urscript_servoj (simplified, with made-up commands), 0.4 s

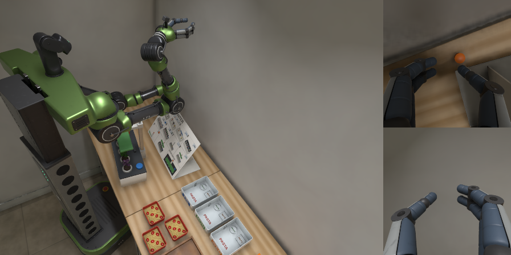R joints 8 78 129 34 -98 103, 560 -245 799, 94 -25 22, -22 -97 -13, 37, tips 0 -28 146, 12 26 147, -12 26 147. L joints -22 48 54 43 -101 73, 678 -115 55, 19 -18 -96, -68 -73 0, 38, tips 0 28 145, 12 -27 146, -12 -27 147. Torso joints 578. Base. Camera -267 -921 1221, 58 40 -71, 65 -75 11
right: servoj([0.1440, 1.3635, 2.2568, 0.5893, -1.7094, 1.7978])
right: rq_move(180)
right: set_thumb([0.000, -0.028, 0.146])
right: set_index([0.012, 0.026, 0.147])
right: set_middle([-0.012, 0.026, 0.147])
left: servoj([-0.3840, 0.8390, 0.9419, 0.7582, -1.7620, 1.2677])
left: rq_move(178)
left: set_thumb([0.000, 0.028, 0.145])
left: set_index([0.012, -0.027, 0.146])
left: set_middle([-0.012, -0.027, 0.147])
set_torso([0.578])
set_base([0.000, 0.000, 0.0000])

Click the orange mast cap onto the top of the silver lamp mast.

right: rq_move(181)
right: set_thumb([0.000, -0.029, 0.146])
left: servoj([-0.4333, 0.8588, 0.8419, 0.7458, -1.6733, 1.2338])
left: set_index([0.012, -0.026, 0.146])
